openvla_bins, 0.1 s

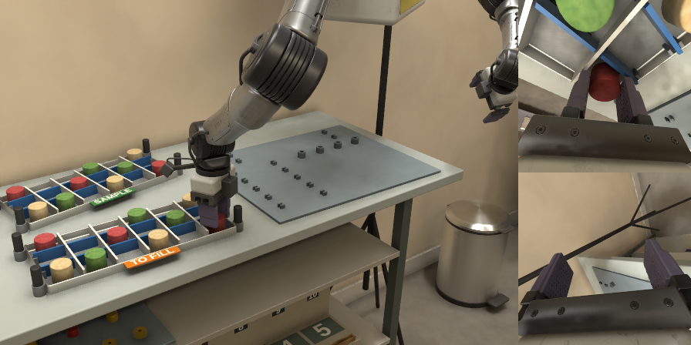R 585 -187 1573, -6 33 94, 23 92 -31, 94. L -91 89 1254, 0 91 42, 45 -38 81, 37. Base. Camera 644, 0 -91 -42

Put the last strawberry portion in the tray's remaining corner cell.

128 128 128 128 128 128 255 128 128 128 128 128 128 142 128 128 128
